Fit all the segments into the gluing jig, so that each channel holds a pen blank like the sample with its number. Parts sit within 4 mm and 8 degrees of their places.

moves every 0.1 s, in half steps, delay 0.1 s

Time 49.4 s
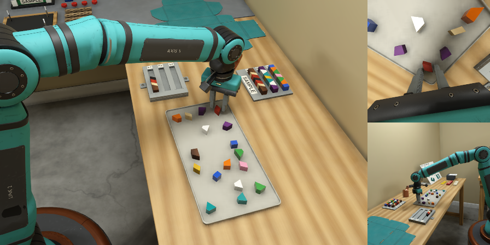C546 R531687444500600500409500541029

hold
R499498498500500500485
hold
hold
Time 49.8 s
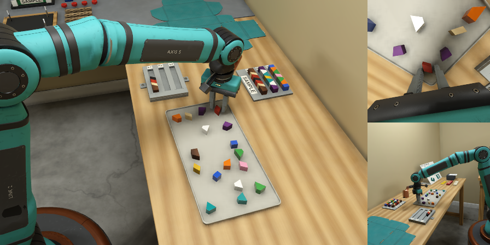C546 R531687444500600500409500541018

hold
hold
R497498499500500500495
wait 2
R497470499
R496444502
R482432513501494502500
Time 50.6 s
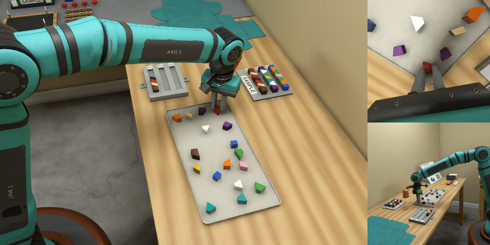C546 R530685444500600500409500541018

R460442529502488504500
R430460550502476505500
R403470568503468507500
R385476580504462509500
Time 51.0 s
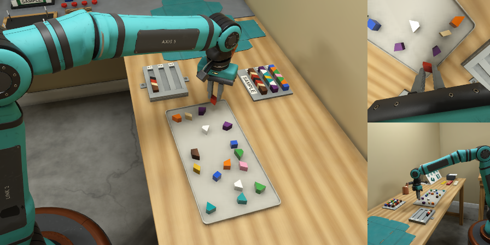C546 R524677449498600501406498533018

R376484586504460511500
R374490588501460512500
R373494589502460512500
R373498589502458512500
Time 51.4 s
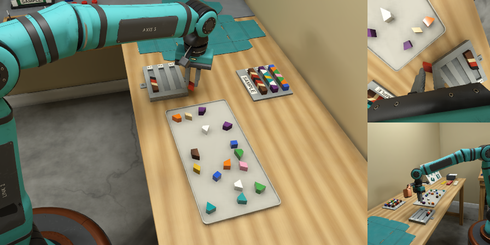C546 R507674461493600501401493514018

R373502587501458514500
R382508583500460512500
R393512574500466512500
R416520558499474508500
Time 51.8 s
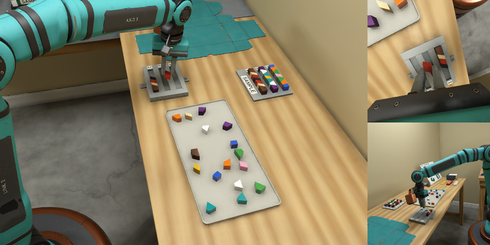C546 R484675477487599498402486488018

R439526542501480506500
R465522522
hold
hold
